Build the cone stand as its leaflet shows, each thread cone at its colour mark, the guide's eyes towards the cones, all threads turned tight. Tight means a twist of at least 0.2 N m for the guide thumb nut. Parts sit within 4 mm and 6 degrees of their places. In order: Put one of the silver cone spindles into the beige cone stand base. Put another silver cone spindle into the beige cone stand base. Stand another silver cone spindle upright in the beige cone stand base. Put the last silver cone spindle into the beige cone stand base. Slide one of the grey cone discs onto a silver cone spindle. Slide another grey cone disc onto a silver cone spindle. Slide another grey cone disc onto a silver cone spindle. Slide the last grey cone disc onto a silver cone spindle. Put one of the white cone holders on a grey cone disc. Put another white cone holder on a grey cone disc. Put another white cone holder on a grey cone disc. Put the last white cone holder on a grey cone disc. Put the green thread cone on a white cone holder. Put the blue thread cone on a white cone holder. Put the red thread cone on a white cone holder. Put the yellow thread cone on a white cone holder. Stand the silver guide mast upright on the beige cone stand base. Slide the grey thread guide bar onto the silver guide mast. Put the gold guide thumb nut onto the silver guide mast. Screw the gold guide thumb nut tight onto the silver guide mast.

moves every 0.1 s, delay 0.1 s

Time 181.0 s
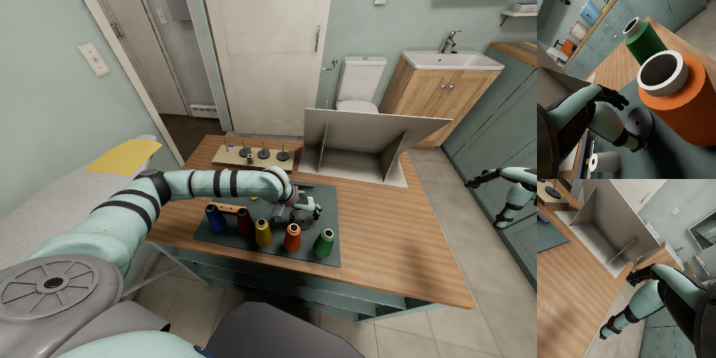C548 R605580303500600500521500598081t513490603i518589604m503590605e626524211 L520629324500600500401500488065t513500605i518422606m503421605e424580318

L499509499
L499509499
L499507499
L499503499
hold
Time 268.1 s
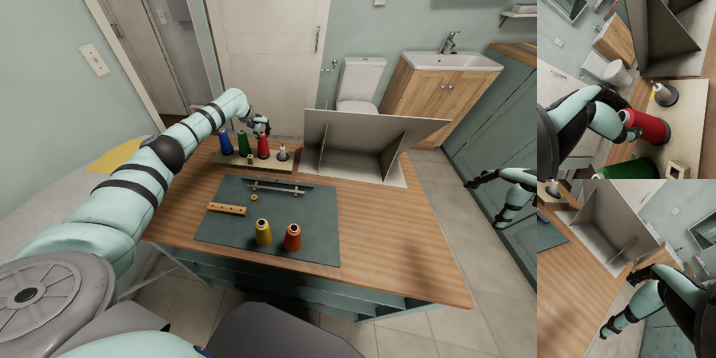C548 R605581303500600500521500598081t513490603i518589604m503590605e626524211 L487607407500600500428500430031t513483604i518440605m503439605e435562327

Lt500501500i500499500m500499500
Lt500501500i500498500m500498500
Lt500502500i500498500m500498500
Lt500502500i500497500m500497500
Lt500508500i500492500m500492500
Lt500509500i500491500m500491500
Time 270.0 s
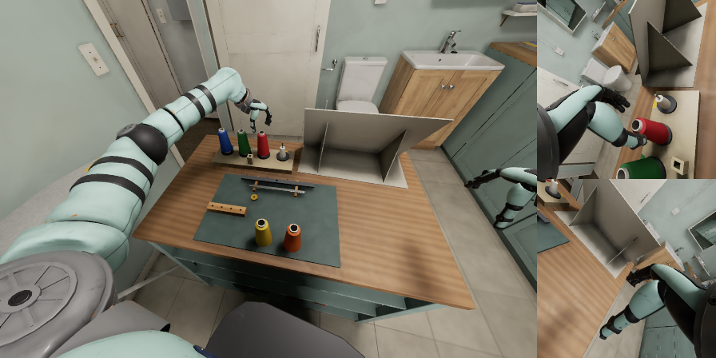C548 R605580303500600500521500598081t513490603i518589604m503590605e626524211 L487590397500600501421500439054t513494604i518428605m503427605e422555325

L499500448498518499500
L500502447498518500500
L501502447499518500500
L501502448499519500500
L501501448498519500500
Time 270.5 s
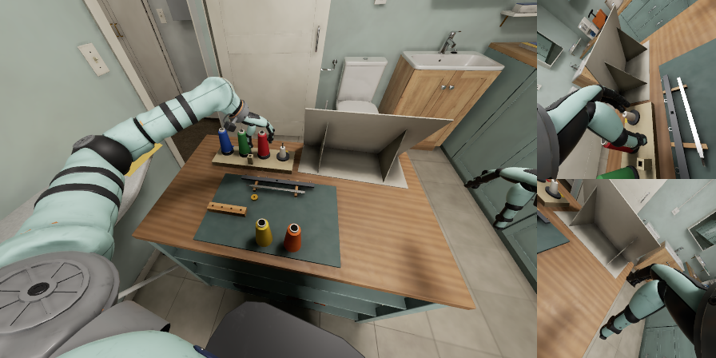C548 R605580303500600500521500598081t513490603i518589604m503590605e626524211 L487591369500600502405500468054t513494604i518428605m503427605e407556318

L500501448498518500500
L500501448499518499500
L500502447498518499500
L500502447498519500500
L501501448499519500500
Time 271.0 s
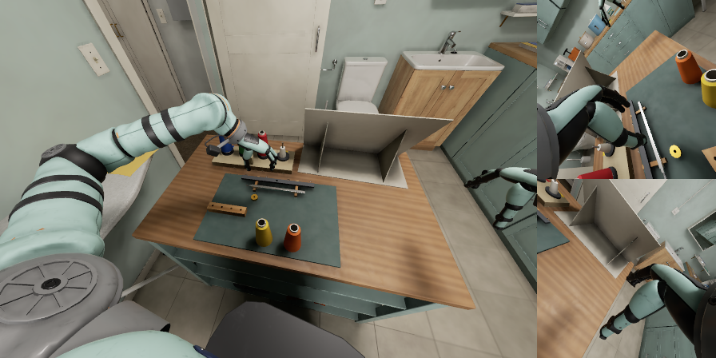C548 R605580303500600500521500598081t513490603i518589604m503590605e626524211 L488592341500600501400500502054t513494604i518428605m503427605e398556312

L501501448499518500500
L500503449499517500500
L500506453499517500500
L500512462499514500500
L501519476499508500500
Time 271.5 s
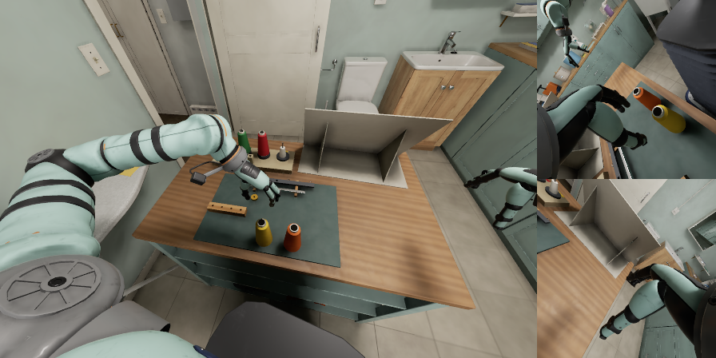C548 R605580303500600500521500598081t513490603i518589604m503590605e626524211 L488595314500600501406500534054t513494604i518428605m503427605e396558310

L500519487499504500500
L500513495499502500500
L500507498
L499502499
hold
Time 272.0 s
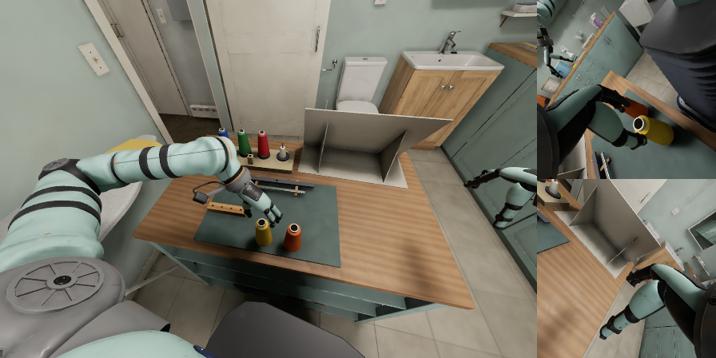C548 R605580303500600500521500598081t513490603i518589604m503590605e626524211 L488603309500600500408500540054t513494604i518428605m503427605e396563310

L500499499
L500499499
hold
hold
L499510499
L499521499
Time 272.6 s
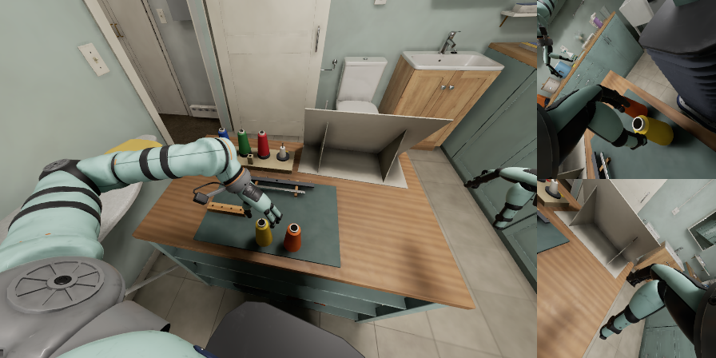C548 R605580303500600500521500598081t513490603i518589604m503590605e626524211 L488605309500600500408500539054t513494604i518428605m503427605e396564309

L499522499
L499518499
L499509499
L500502499
L500499499
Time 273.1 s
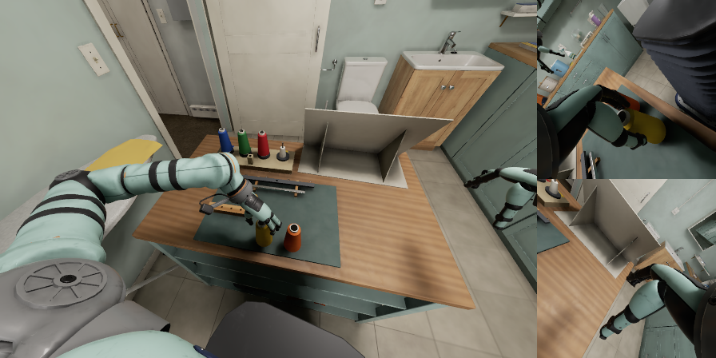C548 R605580303500600500521500598081t513490603i518589604m503590605e626524211 L488613309500600500408500539054t513494604i518428605m503427605e396569308

Lt499496500i500503500m500503500
Lt499491500i500508500m500508500
Lt500488500i500512500m500512500
Lt500499500i500502500m500503500
Lt500495499i500503499m500502499
Lt501490498i499506499m500503499
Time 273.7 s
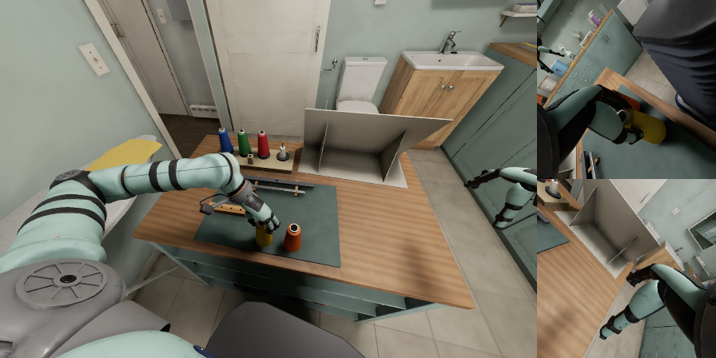C548 R605580303500600500521500598081t513490603i518589604m503590605e626524211 L488613309500600500408500539038t513486605i518436606m503436606e396569308

Lt501485498i499509499m500505499
Lt501488498
Lt501488498i500509498m500505499
Lt501488498i500510498
hold
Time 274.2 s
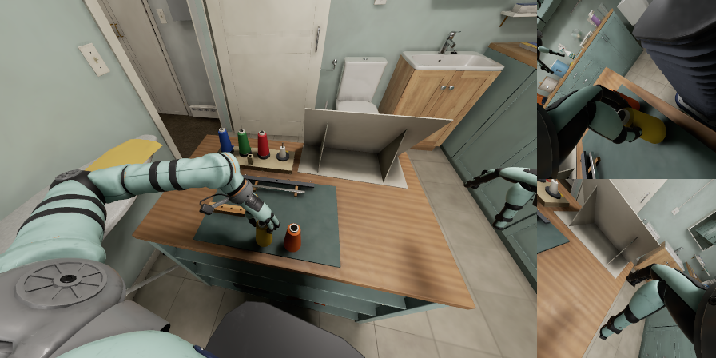C548 R605580303500600500521500598081t513490603i518589604m503590605e626524211 L488613309500600500408500539031t513482604i518439605m503438605e396569308

Lt500487497
hold
L500496500
L500483502500499500500
L501470508500497500500
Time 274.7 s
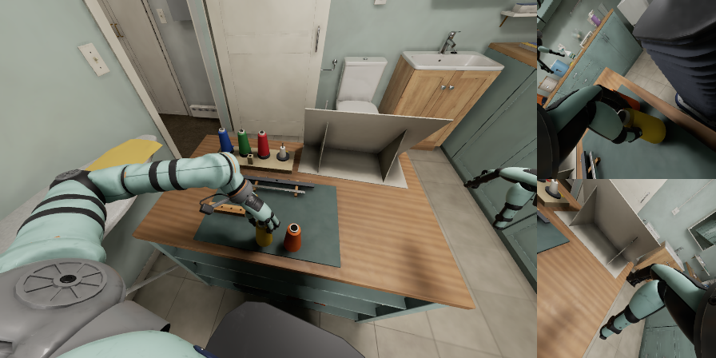C548 R605580303500600500521500598081t513490603i518589604m503590605e626524211 L488612310500600500408500539031t512482604i518439605m503439605e396567309

L505468523500491500500
L508473538500486500500
L510479546500483500500
L510482549500481500500
L510484549501481500500
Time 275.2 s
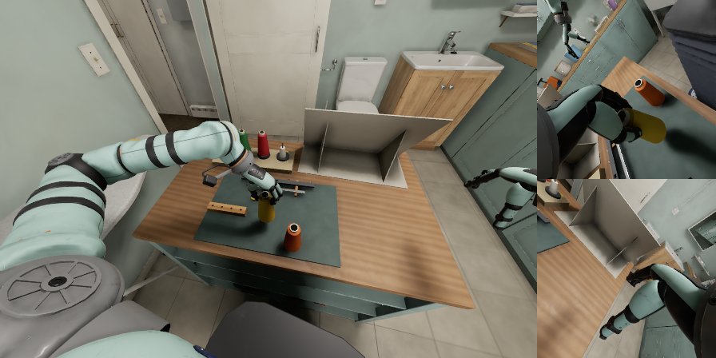C548 R605580303500600500521500598081t513490603i518589604m503590605e626524211 L492598328500600499401500517031t512482604i518439605m503439605e401560314

L510485549501482500500
L510485549501481500500
L511484549501481499500
L511484549502481499500
L510485549502481500500
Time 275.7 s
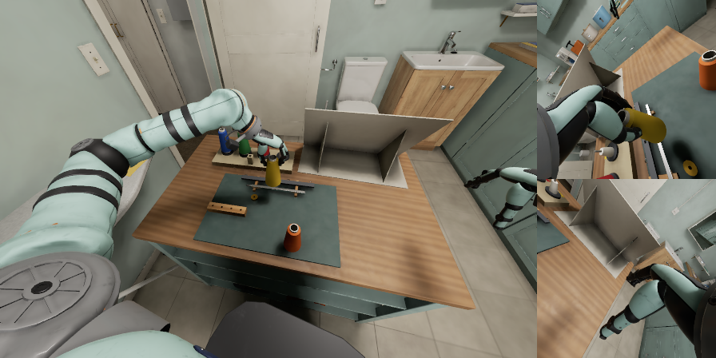C548 R605580303500600500521500598081t513490603i518589604m503590605e626524211 L498590356500600499402500482031t512482604i518439605m503439605e413556321

L510485549501481500500
L510484549501481500500
L510485549502481500500
L510485549502481500500
L510488547502482500500
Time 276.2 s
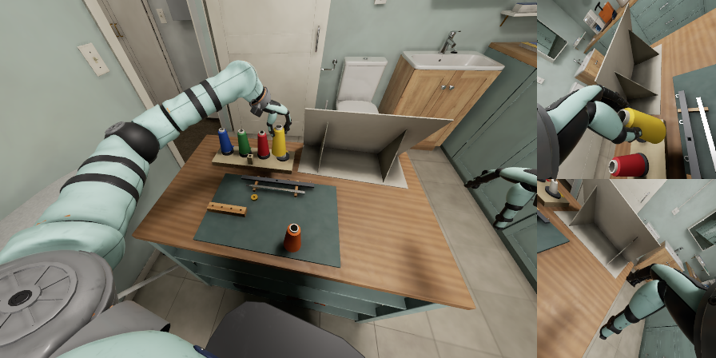C548 R605580303500600500521500598081t513490603i518589604m503590605e626524211 L504582384500600499415500448030t512482604i518439605m503439605e431551327

L509494542502484501500
L506506529502488501500
L503517516502493500500
L500516507502497500500
L499510501
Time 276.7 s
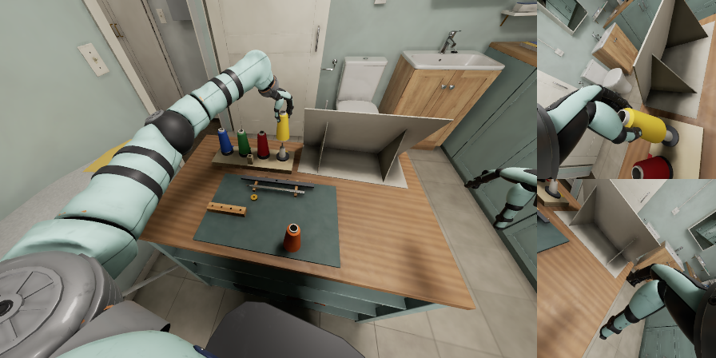C548 R604581303500600500521500598081t513490603i518589604m503590605e626524211 L508585401500600499428499431030t512482604i518439605m503439605e446551328

L499505498
L499501498
hold
hold
L499499498t502487497m501504499
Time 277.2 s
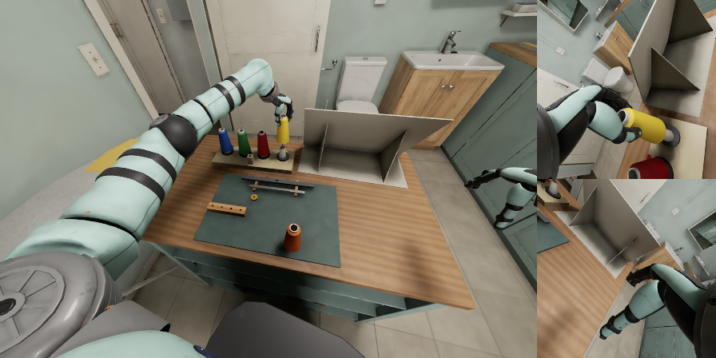C548 R605580303500600500521500598081t513490603i518589604m503590605e626524211 L508587401500600500428500431030t512482604i518439605m503439605e446552328

hold
hold
hold
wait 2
L498497498
hold
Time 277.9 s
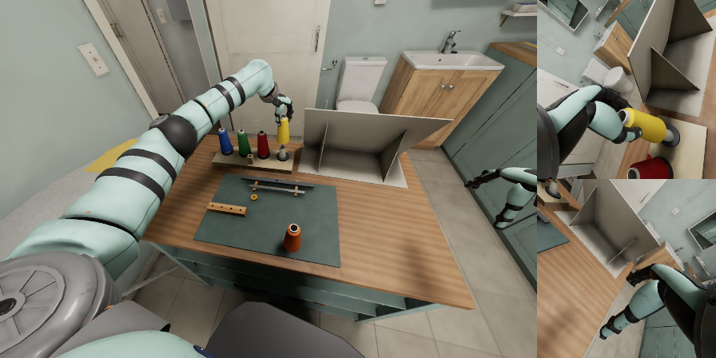C548 R605580303500600500521500598081t513490603i518589604m503590605e626524211 L508587401500600500428500431031t513482604i518439605m504439605e445552328

hold
hold
L498500499
L498503500
L499508500
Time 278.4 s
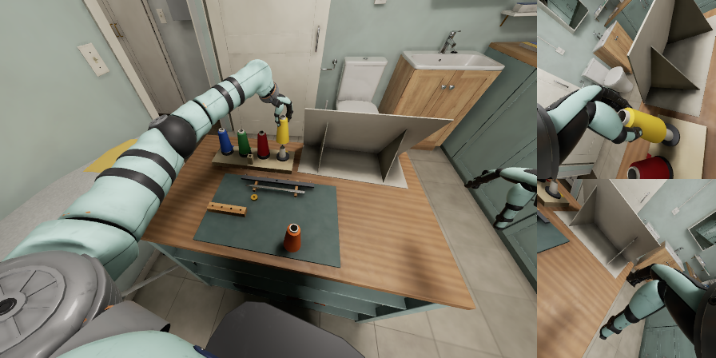C548 R605580303500600500521500598081t513490603i518589604m503590605e626524211 L507588402500600500428500431031t513482604i518439605m504439605e445552328

L499513499
L499522499
L500529499
L500529499
L499525499
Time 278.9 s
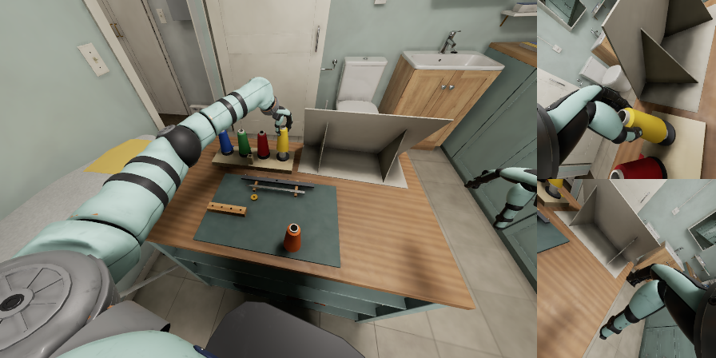C548 R605580303500600500521500598081t513490603i518589604m503590605e626524211 L507602402500600500428500431031t513482604i518439605m504439605e447559327

L499515498
L499507498
hold
hold
hold
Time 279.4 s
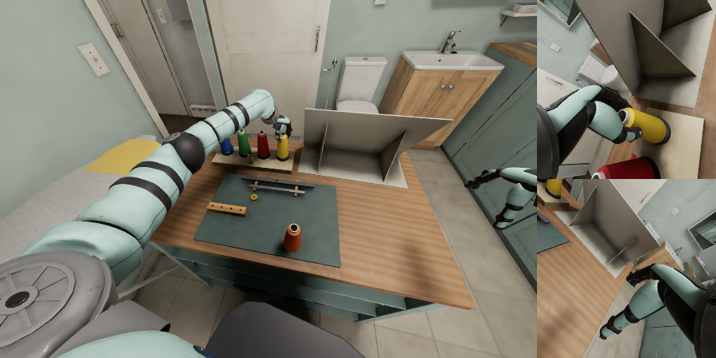C548 R605580303500600500521500598081t513490603i518589604m503590605e626524211 L508607402500600500428500431031t513482604i518439605m504439605e447562327

hold
Lt501488497i500507499
Lt501496500i500498501m500499500
Lt500510502i501485502m501489502
Lt500521501i502476500m501480502
Lt500524499i502479498m502477499
Lt500517498i501489498m501484499
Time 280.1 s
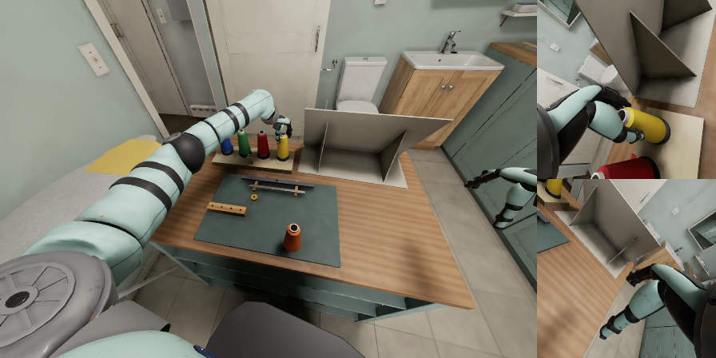C548 R605580303500600500521500598081t513490603i518589604m503590605e626524211 L508607402500600500428500431062t513496606i519419607m504424607e447562327

L499498498t500511497i500495498m501491498
hold
Lt500503499
Lm500499500
hold
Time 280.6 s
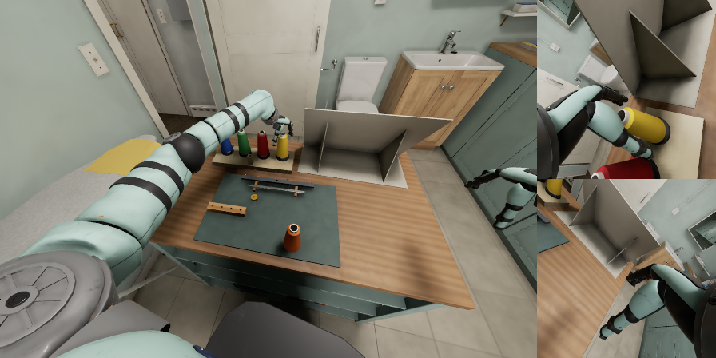C548 R605580303500600500521500598081t513490603i518589604m503590605e626524211 L508607402500600500428500431080t513511603i520414605m506410605e447562327

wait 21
L499483499
L498467497500499499500t500492501i500501500m500503500e496483503
L495462488499495498500t500487501i500507500m500509500e480482503
L492466477497491496500t500484501i500510500m500513500e468487501
L489483468496488493500t500487500m500512500e460495497
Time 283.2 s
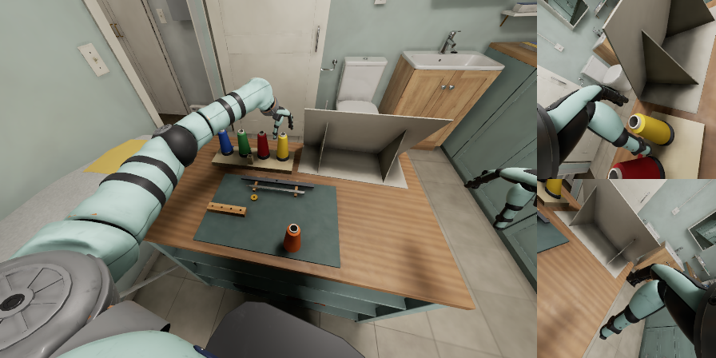C548 R604580303500600500521500598081t513490603i518589604m503590605e626524211 L506594399502600499432501427070t513501604i520420606m505416605e438555328

L487500461495486492500t500487500i500508499m500512500
L487509458495485491500t500486500i500510500m500512500
L487511458495484491500t500486500i500511500m500512500
L487511458494484492500i500512500m500512500
L488513458494485492500t500497500i500511500m500510500
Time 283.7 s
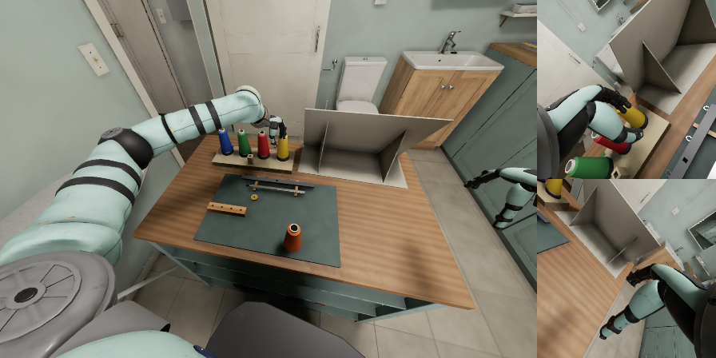C548 R605580303500600500521500598081t513490603i518589604m503590605e626524211 L501596377519598495456504410032t513480604i520435606m505436605e415556322

L488519459494485492500t500498500i500506500m500505500
L488527462495485492500t500500499i500501500m500501500
L491536472496489494500t500494499i500502499m500502499
L495542483497494497500t499500500m500501500
L498539492t500496499i500504499m500503499
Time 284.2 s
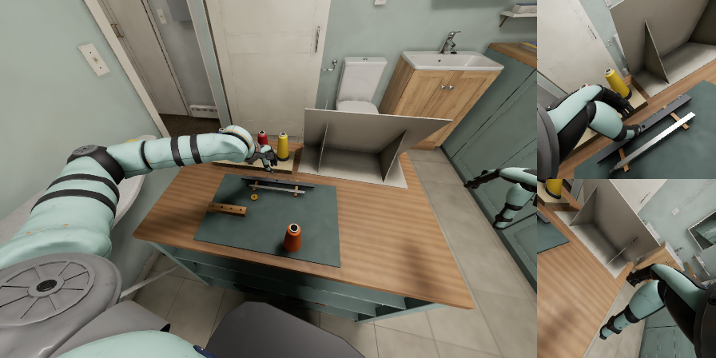C548 R605580303500600500521500598081t513490603i518589604m503590605e627524211 L496611359533594494480501402020t513476604i520443605m505443605e406565316

L499531497t501492498i500506499m500505499
L499520498500500499500t500501501i500500501m500500501
L499512498t500500501i500499500m500500501
L500505499t499505502i500497501m500498501
Lt500503500
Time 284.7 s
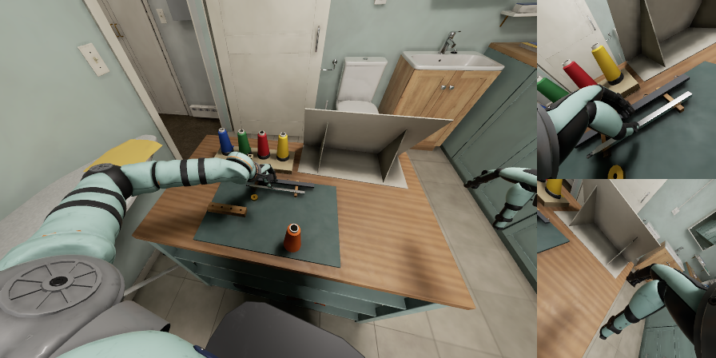C548 R605580303500600500521500598081t513490603i518589604m503590605e626524211 L496625358534594493481500402016t513474604i520446605m505445605e406571314

hold
hold
hold
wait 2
L499505499
L498512500500501501500
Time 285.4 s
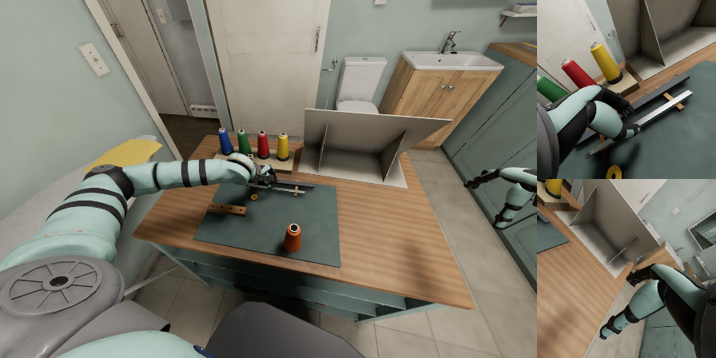C548 R605580303500600500521500598081t513490603i518589604m503590605e626524211 L496625358534594493481500402020t513477604i520444606m505445605e406572314

L499513500
L499510499501500500500
L499505499
hold
hold
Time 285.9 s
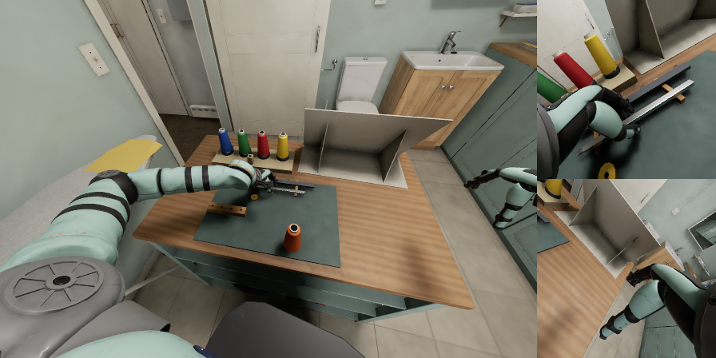C548 R605580303500600500521500598081t513490603i518589604m503590605e626524211 L495631358533594494480500402020t513477604i520444606m505445605e407575313

Lt500498501i500504500m500503500
Lt500496501i500506500m500505500
Lt500495500i500506500m500505500
Lt500494500i500505500m500505500
Lt500496499i500502499m500502499
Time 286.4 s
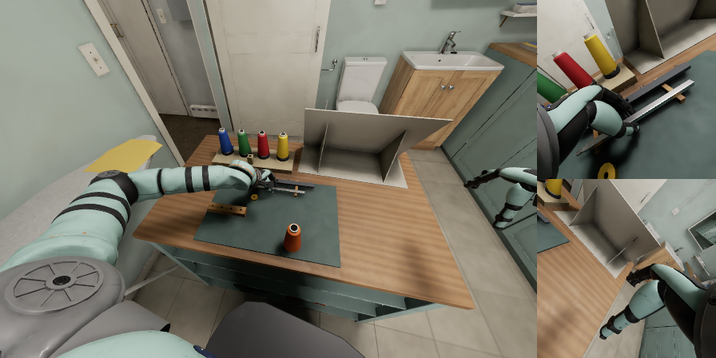C548 R605581303500600500521500598081t513490603i518589604m503590605e626524211 L495631358533594494480500402009t513472605i520450606m505450606e407575313

Lt500493498i500504499m500503499
Lt501489497i499505498m500505498
Lt501490497
Li499506498
Lm499505498
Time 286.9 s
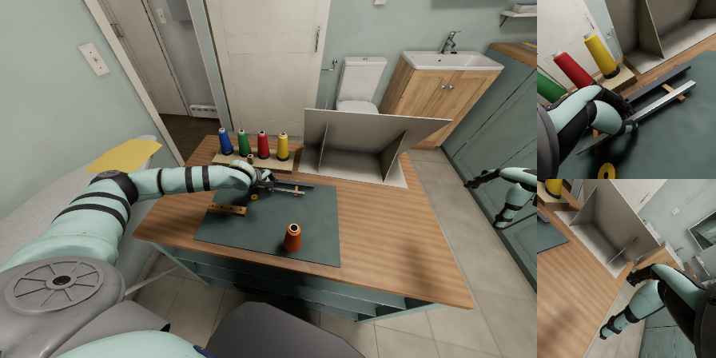C548 R605580303500600500521500598081t513490603i518589604m503590605e626524211 L495631358533594494480500402006t513470604i520452605m506451605e407575313

hold
hold
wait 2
L500498500
hold
hold
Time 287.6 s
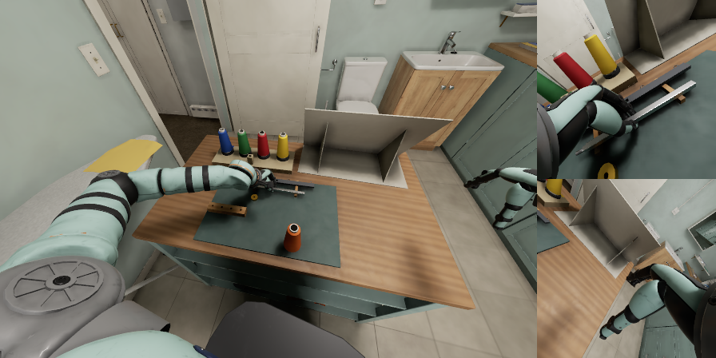C548 R605580303500600500521500598081t513490603i518589604m503590605e626524211 L496631358533594494480500402006t513470604i520452605m505452605e407575313

hold
L499483499
L499467501500500502500
L497460505501500508500e504471512
L495458509503500513500
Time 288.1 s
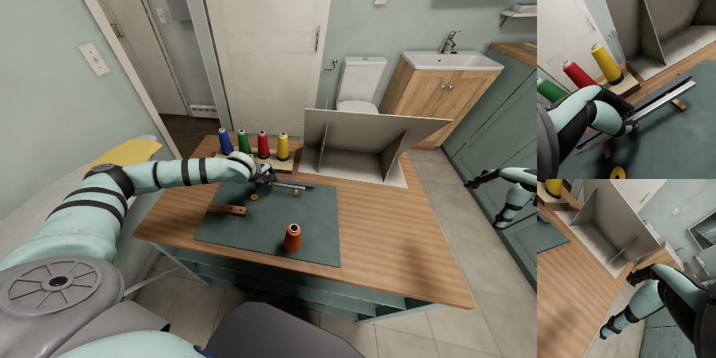C548 R605580303500600500521500598081t513490603i518589604m503590605e627524211 L495620359528596494480500402006t513470604i520452605m505452605e407567316

L494465512503500516500
L494473514503499517500
L493479514504499518500
L493483513504500518500
L493486513504500518500
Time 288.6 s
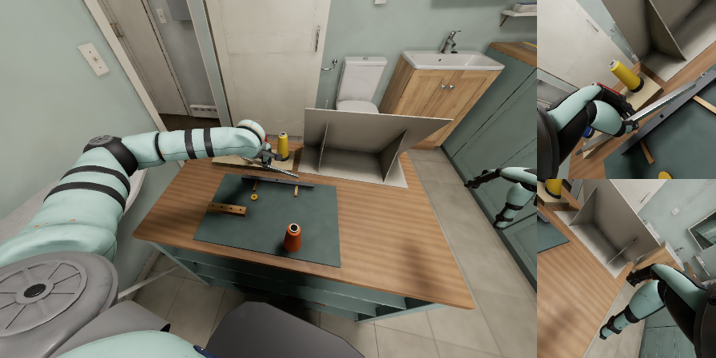C548 R605580303500600500521500598081t513490603i518589604m503590605e626524211 L490606367497600501481500402006t513470604i520452605m505452605e415556322

L493487513504500518500
L493487514504500518500
L494487514504499518500
L493487513504499518500
L493488513504500518500
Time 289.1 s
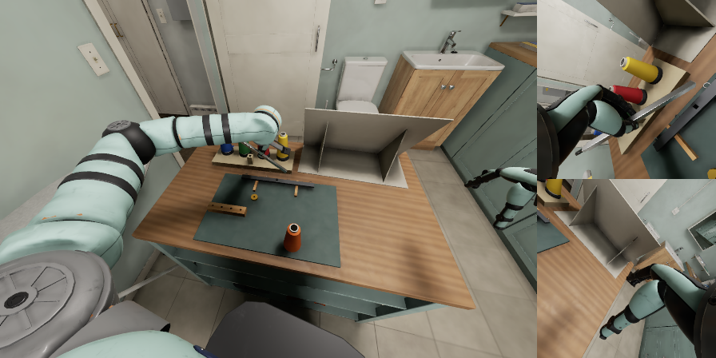C548 R605580303500600500521500598081t513490603i518589604m503590605e626524211 L485600375463593508481501402006t513470604i520452605m505452605e426551326

L493488513504500518500
L493488513504500518500
L493488513504500518500
L492488513504500518500
L492488513504500517500
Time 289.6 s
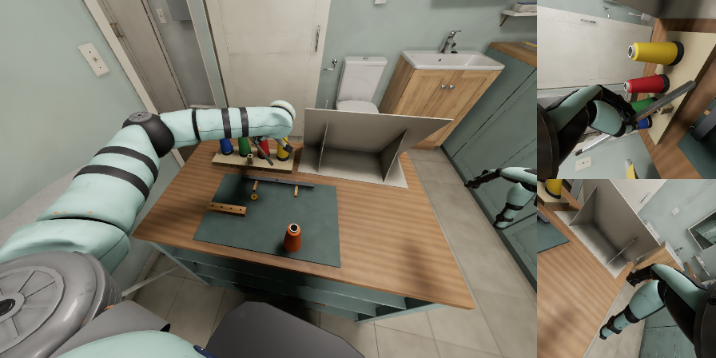C548 R605580303500600500521500598081t513490603i518589604m503590605e626524211 L481593383433574513481501402006t513470604i520452605m505452605e436549328

L493489513505500517500
L493489513505500518500
L492489512504499518500
L492490511504500516500
L493492511503500515500
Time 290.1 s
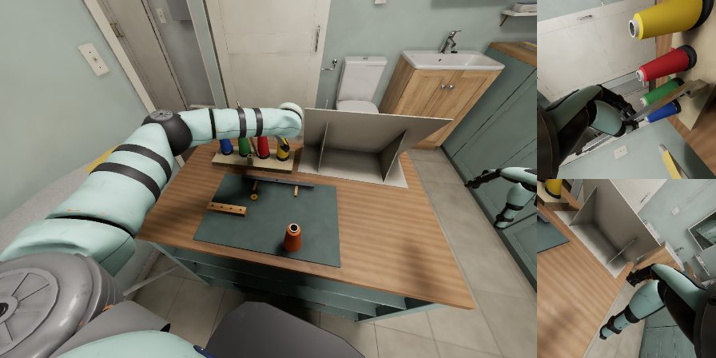C548 R605580303500600500521500598081t513490603i518589604m503590605e626524211 L476587391413547517482502402006t513470604i520452605m505452605e444550328

L494498509503500512500
L495505505502500508500
L496507502501500504500
L499506500
L499504498
